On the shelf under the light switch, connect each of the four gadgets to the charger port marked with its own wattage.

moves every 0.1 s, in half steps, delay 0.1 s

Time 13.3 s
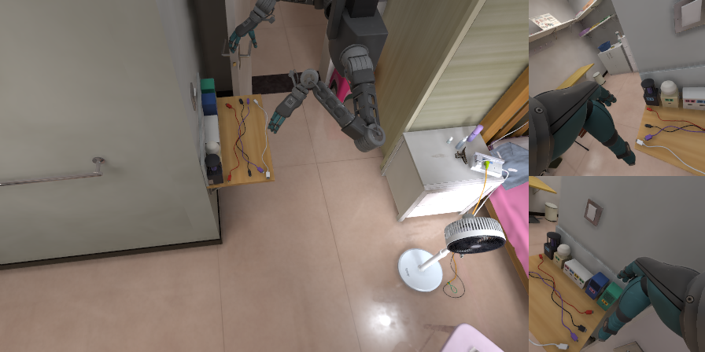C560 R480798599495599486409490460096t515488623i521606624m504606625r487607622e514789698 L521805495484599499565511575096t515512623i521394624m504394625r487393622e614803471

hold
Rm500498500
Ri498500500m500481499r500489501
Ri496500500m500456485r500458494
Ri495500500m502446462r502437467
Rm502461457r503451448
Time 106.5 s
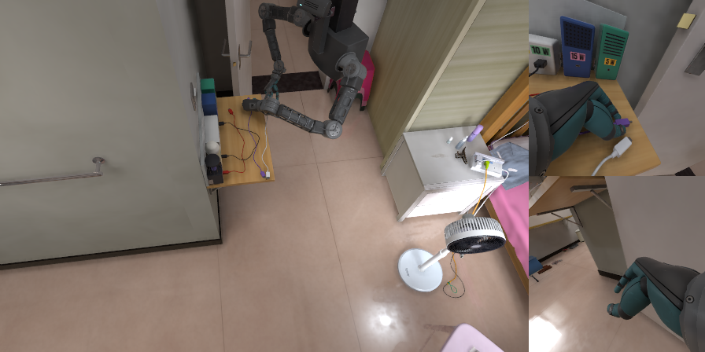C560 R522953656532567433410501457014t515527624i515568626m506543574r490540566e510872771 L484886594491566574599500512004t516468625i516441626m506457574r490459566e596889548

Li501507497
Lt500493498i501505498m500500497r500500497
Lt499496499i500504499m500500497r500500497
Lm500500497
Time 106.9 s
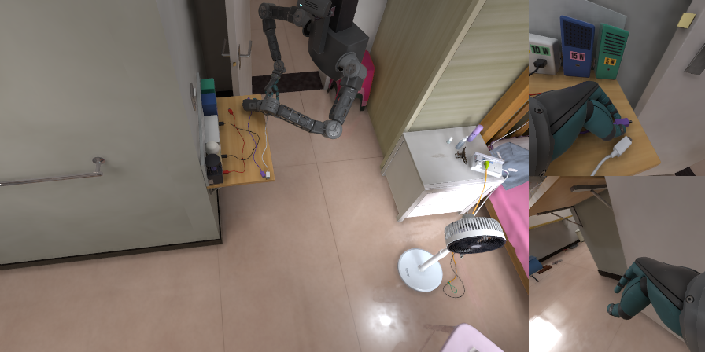C560 R522953656532567433410501457014t515527624i515568626m506543574r490540566e510872771 L484887594491567574599500512003t516467624i516442625m507457571r490459563e596889548

Lm500500497r500499498
hold
L500496500501498498500
L502486501503494499500
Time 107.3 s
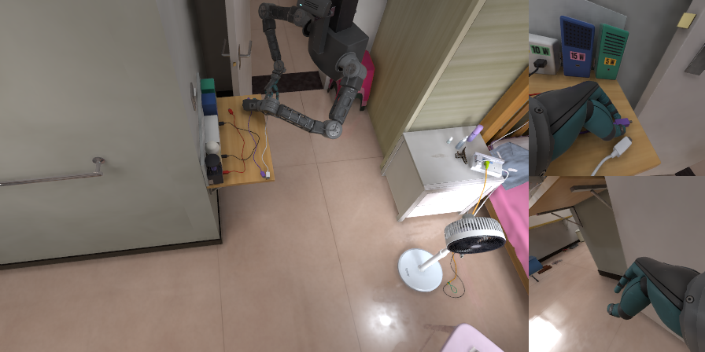C560 R522953656532567433410501457014t515527624i515568626m506543574r490540566e510872771 L484887594491566574599500512004t516468624i516442625m507456568r490458560e596889548

L500476500505486497500
L498470499508476496500
L496472499508468494500
L494476500508466494500
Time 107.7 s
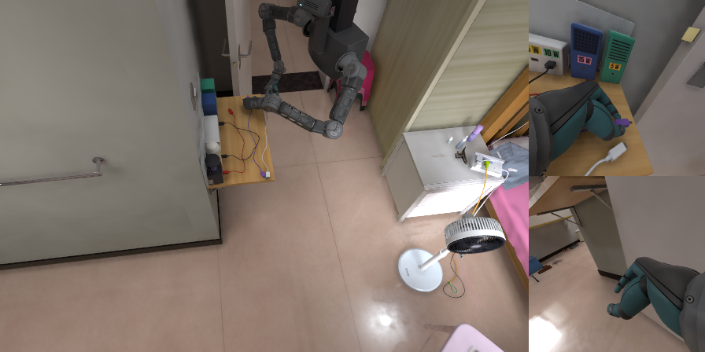C560 R522953656532567433410501457014t515527624i515568626m506543574r490540566e510872771 L483882594484564575597497524004t515468624i516442625m507456567r490458560e596889547

L490482499508464494500e501496498
L487486500511464493500e497498501
L487488500511464493500t502496499
L487490500511464493500
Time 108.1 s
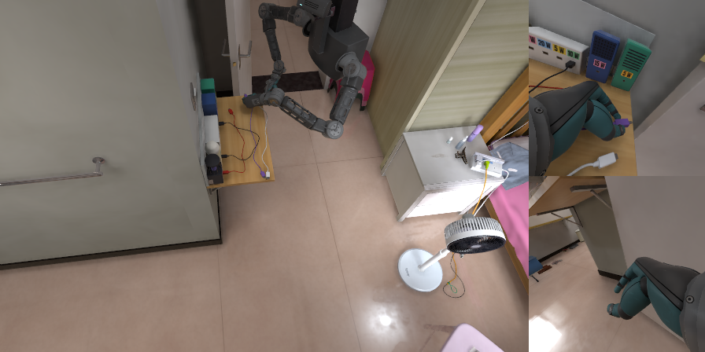C560 R522953656532567433410501457014t515527624i515568626m506543574r490540566e510872771 L481879594470561573589491544004t515468624i516442625m507456567r490458560e597888547

L487490500508462494500
L487490500509462492500
L487488502511464493500
L485490501511464493500
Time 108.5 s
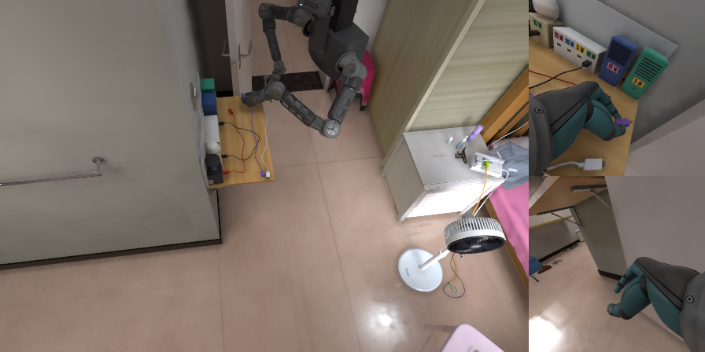C560 R522953656532567433410501457014t515527624i515568626m506543574r490540566e510872771 L478876594452558567572482567004t516468624i516442625m507456567r490458560e593890549

L485490501508464494500
L484492503508462494500
L482492503509462492500
L480496504511464493500
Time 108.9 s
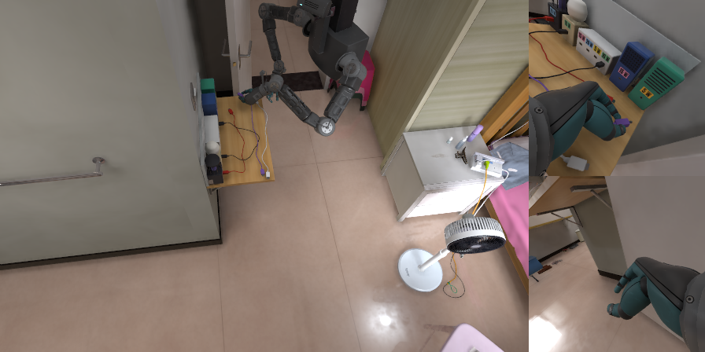C560 R522953656532567433410501457014t515527624i515568626m506543574r490540566e510872771 L474874593439556556551474582004t516468624i516442625m507456567r490458560e587890554

L478496503511464493500
L476500503508464494500e456490530
L472502503509464492500t500495499e454486531
L465510503509464492500e454480531
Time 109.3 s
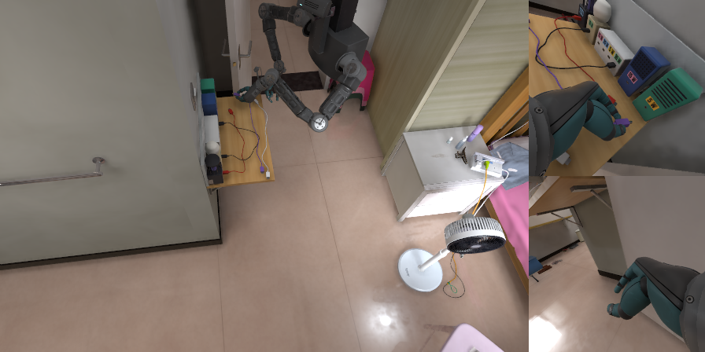C560 R522953656532567433410501457014t515527624i515568626m506543574r490540566e510872771 L469874593429556543528466590004t516468624i516442625m507456567r490458560e578890560

L456514504509464492500e451470526
L448516504508464494500e448464529
L445514501508470496500
L449510500505482497500
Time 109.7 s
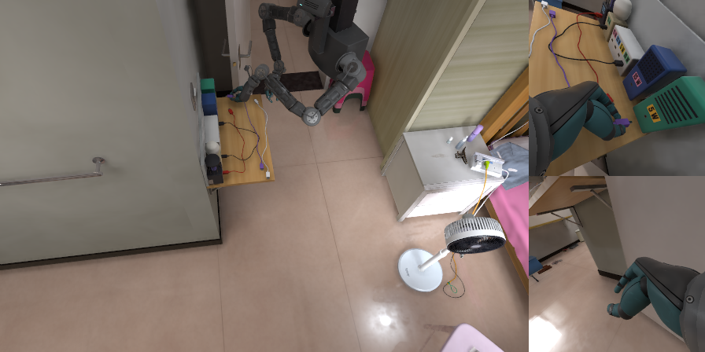C560 R522953656532567433410501457014t515527624i515568626m506543574r490540566e510872771 L459877593423557528503459591003t516468624i516442625m507456567r490458560e569884566

L460508499503492499500
L472504497
L482502496
hold
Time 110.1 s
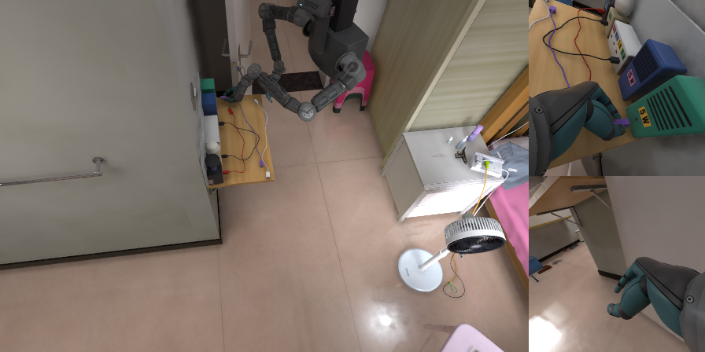C560 R522953656532567433410501457014t515527624i515568626m506543574r490540566e510872771 L451878593422557524497458591003t516468624i516442625m507456567r490458560e563881572

L498500499
hold
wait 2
L496498499501494503500
L492496497501490504500
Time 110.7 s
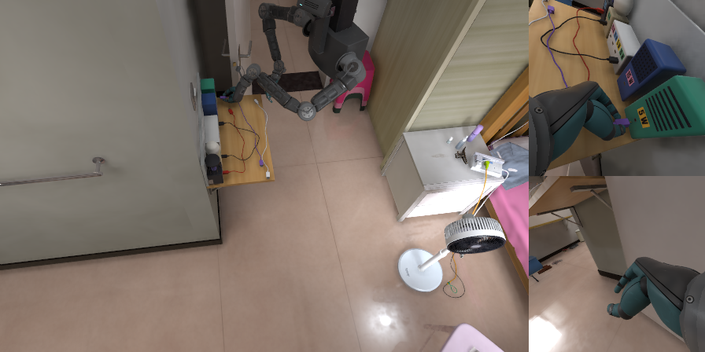C560 R522953656532567433410501457014t515527624i515568626m506543574r490540566e510872771 L451878593421557524497458591003t516468624i516442625m507456567r490458560e562881572

L490496499501492503500
L490498499
L492502499
L494506498
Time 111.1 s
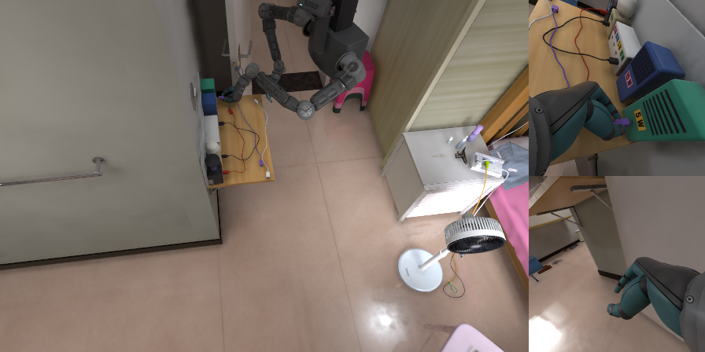C560 R522953656532567433410501457014t515527624i515568626m506543574r490540566e510872771 L449877592420556521494457590003t516468624i516442625m507456567r490458560e561880573

L496508499
L496506499
L497504501
hold
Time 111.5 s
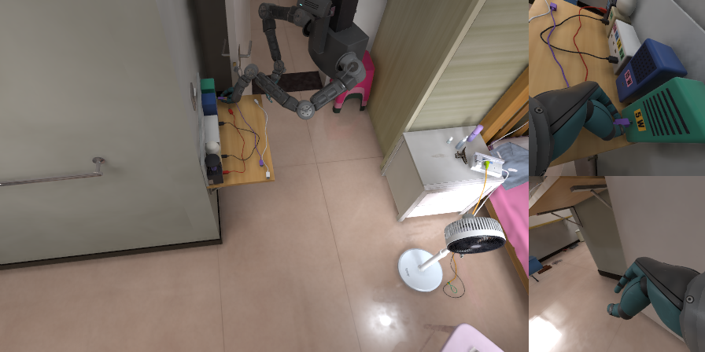C560 R522953656532567433410501457014t515527624i515568626m506543574r490540566e510872771 L448879592420556521494457590003t516468624i516442625m507456567r490458560e561880574

hold
hold
L498502499
L496504499
L496504499
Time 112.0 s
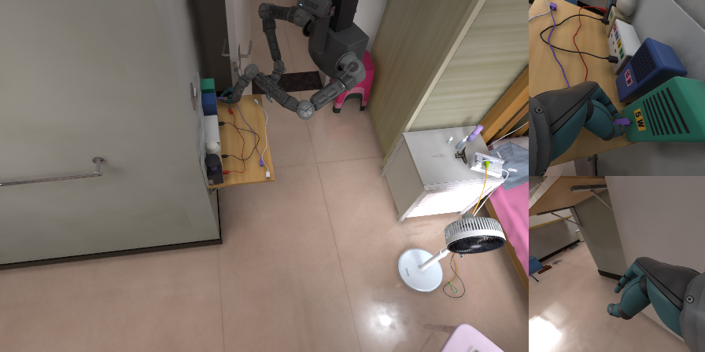C560 R522953656532567433410501457014t515527624i515568626m506543574r490540566e510872771 L448879592420556521494457590003t516468624i516442625m507456567r490458560e561880574

hold
hold
hold
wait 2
L496500499
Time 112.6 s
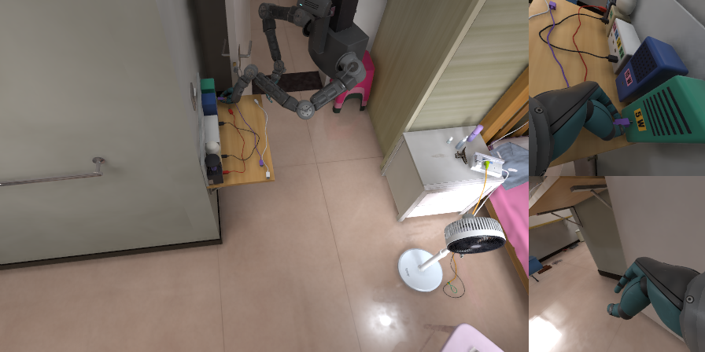C560 R522953656532567433410501457014t515527624i515568626m506543574r490540566e510872771 L448879592420556521494457590003t515467624i516442625m507456567r490458560e561880574

Lt502495499i500504499
hold
Lt503494498i501505498m500500499r500500499
Lt503493498i501507498m500499498
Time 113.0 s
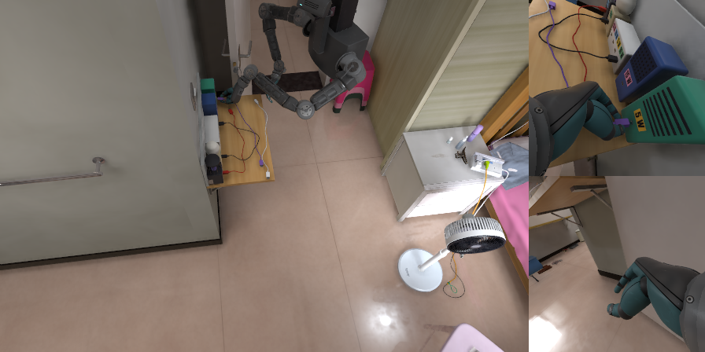C560 R522953656532567433410501457014t515527624i515568626m506543574r490540566e510872771 L447880592420556521494457590003t515467624i516441626m507456567r490458560e560880574

L497498501t503492497i501508497m500499498r500499498
L496498501t502491497i501509497m500500497r500499498
L494496500t503490497i502511496m500500498r500499498
Lt502491498i501509497m500500498r500499498
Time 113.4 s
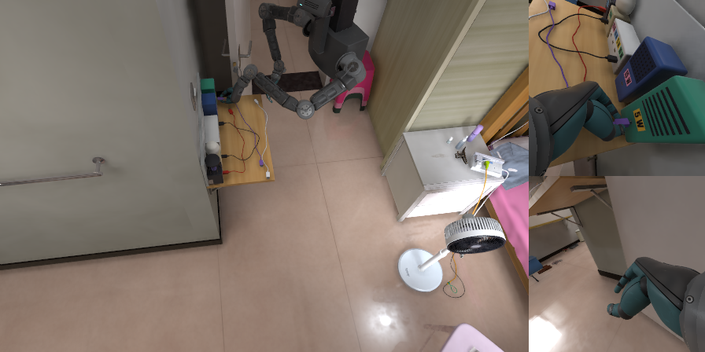C560 R522953656532567433410501457014t515527624i515568626m506543574r490540566e510872771 L447879592420556521494457590003t516467624i516442625m507456565r490457557e560880574

Lt502490498i501510497
Lt502490497
Li502510497
Lt503489497i502512496
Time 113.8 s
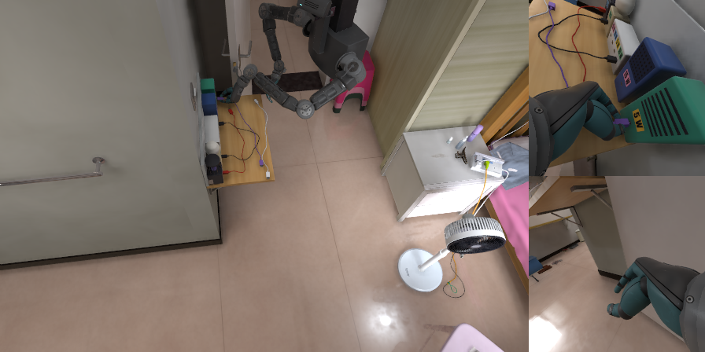C560 R522953656532567433410501457014t515527624i515568626m506543574r490540566e510872771 L447879592420556521494457590003t516466624i516441626m507455563r490457556e560880574

Lt503488496i502513495
hold
Li502513495
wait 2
L493498502
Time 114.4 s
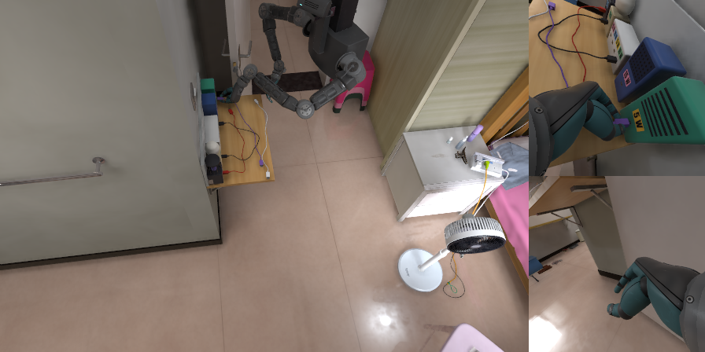C560 R522953656532567433410501457014t515527624i515568626m506543574r490540566e510872771 L447879592420556521494457590002t516466624i516442625m507455563r490457556e560880575

L488498504
L485496506
L485496506
hold
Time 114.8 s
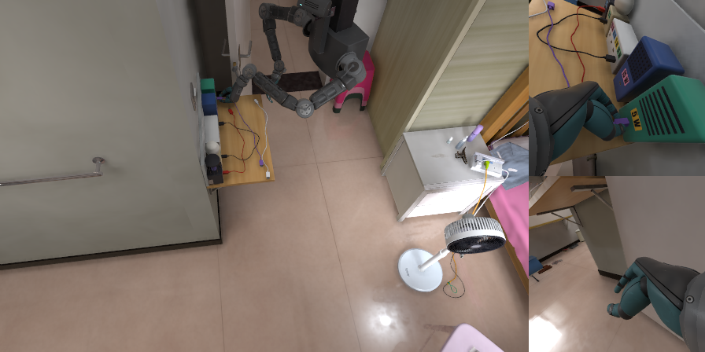C560 R523953656532567433410501457014t515527624i515568626m506543574r490540566e510872771 L446879592420556521493457590002t517466624i516442625m507455563r490457556e559879575

L491498501
Lt500488496i503514495
hold
L493498502
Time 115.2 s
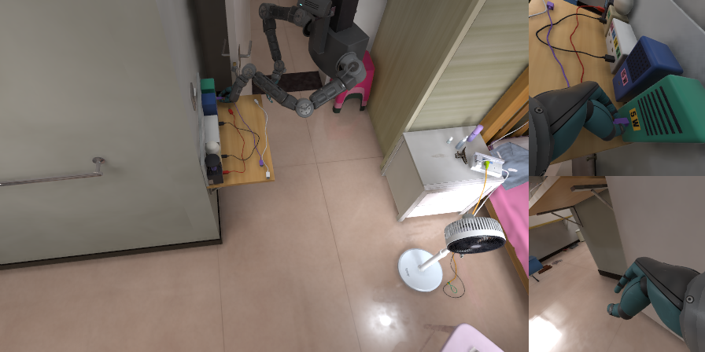C560 R523953656532567433410501457014t515527624i515568626m506543574r490540566e510872771 L445879592420556521493457590002t516466623i516442625m507455563r490457556e559878576

L497498501
L500498500
L500500500
L500500500
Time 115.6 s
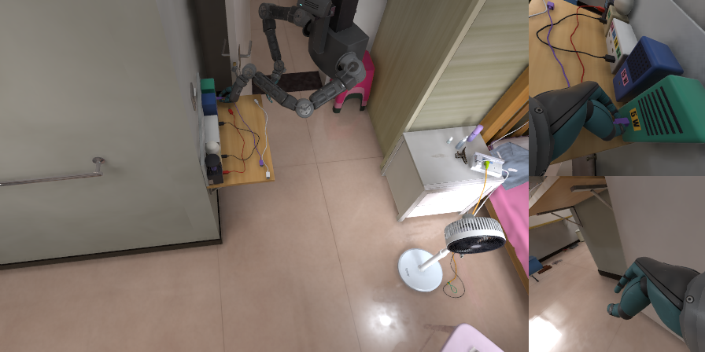C560 R522953656532567433410501457014t515527624i515568626m506543574r490540566e510872771 L446879592420556521494457590002t517466624i517442625m507455563r490457556e559879576

hold
hold
L502500501t499490497i501512496
Lt499495499i500508498
L503500499t499496499i500506498
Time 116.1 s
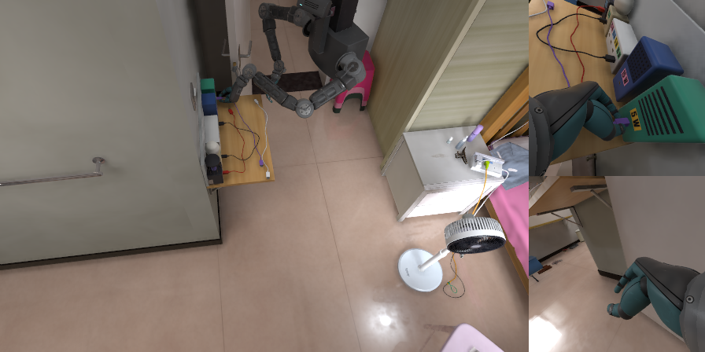C560 R522953656532567433410501457014t515527624i515568626m506543574r490540566e510872771 L446879592420556521494457590003t517466624i517442625m507455563r490457556e559879575

Lt499495499i501507498m500500501r500501501
Li501507498
Lt499493498i501508497
Lt499492498i501509497
L501500503t499495498i501505498m500500502r500501502
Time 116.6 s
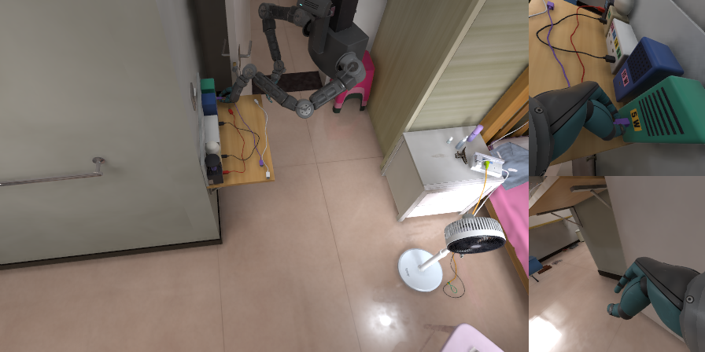C560 R522953656532567433410501457014t515527624i515568626m506543574r490540566e510872771 L446879592420556521494457590004t517467624i516442625m507455564r490458557e560879575

Lt499502500i500497500m500503504r500501505
Lt498506500i499492500m500501505r500500507
L503498503t499506500i499492500m500500504r500501506e500494494
L506490502m500500503r500501504
